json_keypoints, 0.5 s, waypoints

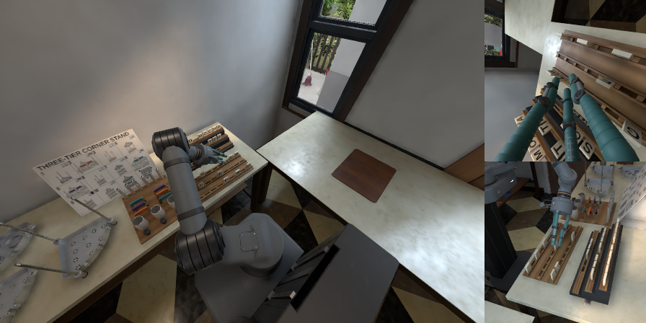R 550 -209 103, -1 -71 -71, -86 37 -35, 26. Base. Camera -1 118 820, 49 -42 -76, -65 -76 0
{"arm": {"points": [551.4, -124.6, 188.1, 569.6, -217.6, 111.1, 530.2, -200.9, 95.1]}, "base": [0.0, 0.0, 0.000]}

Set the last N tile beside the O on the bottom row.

{"arm": {"points": [458.7, -139.9, 162.8, 474.8, -233.9, 86.5, 435.6, -216.6, 70.6]}, "base": [0.1, 0.1, 0.000]}
